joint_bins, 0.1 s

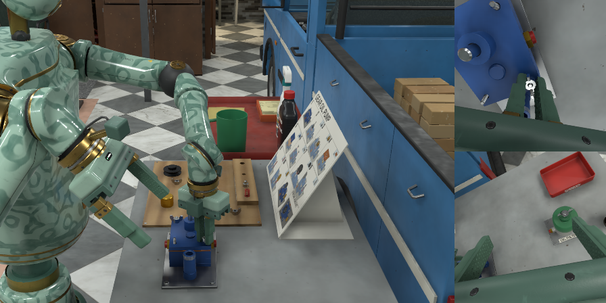R joints -5 61 53 141 120 -127 -98, 352 -431 345, 68 -2 -73, -15 -98 -12, 110. L joints 88 -3 -107 78 -120 87 113, 430 -70 71, 2 1 -100, 82 -57 2, 13. Torso joints 379. Base. Camera 438 -1152 763, 3 91 -40, 100 -3 1

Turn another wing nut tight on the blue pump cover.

128 128 128 128 128 128 128 255 131 128 124 129 133 123 89 1 128 128 128 128
